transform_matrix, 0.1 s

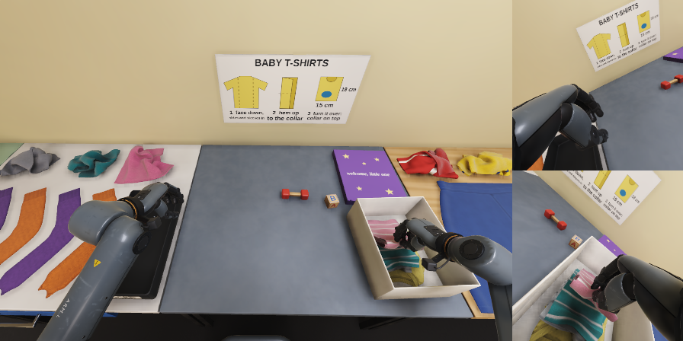R 401 -435 115, 5 0 -100, 100 6 5, 0, tips 16 45 120, 25 59 124, 6 60 124, -13 54 121. L 461 227 213, 17 -26 -95, -98 0 -18, 24, tips 17 -27 123, 25 -67 125, 6 -67 124, -14 -67 121. Base. Head 0 49. Camera 128 0 748, 66 0 -75, 0 -100 0
right matrix: -0.057 0.997 0.054 0.401 0.998 0.057 -0.004 -0.435 -0.007 0.054 -0.999 0.115; gripper: 0.000; thumb: 0.016 0.045 0.120; index: 0.025 0.059 0.124; middle: 0.006 0.060 0.124; ring: -0.013 0.054 0.121
left matrix: -0.047 -0.984 0.170 0.461 -0.965 0.000 -0.262 0.227 0.258 -0.176 -0.950 0.213; gripper: 0.024; thumb: 0.017 -0.027 0.123; index: 0.025 -0.067 0.125; middle: 0.006 -0.067 0.124; ring: -0.014 -0.067 0.121
base: 0.000 0.000 0.000
head: 0.002 0.850

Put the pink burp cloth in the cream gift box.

right matrix: -0.057 0.998 0.014 0.385 0.998 0.057 -0.004 -0.436 -0.005 0.014 -1.000 0.102; thumb: 0.021 0.068 0.108; index: 0.024 0.042 0.117; middle: 0.006 0.049 0.120; ring: -0.013 0.055 0.121
left matrix: -0.046 -0.984 0.170 0.462 -0.965 0.000 -0.262 0.227 0.258 -0.176 -0.950 0.212; index: 0.026 -0.068 0.124
head: 0.000 0.850
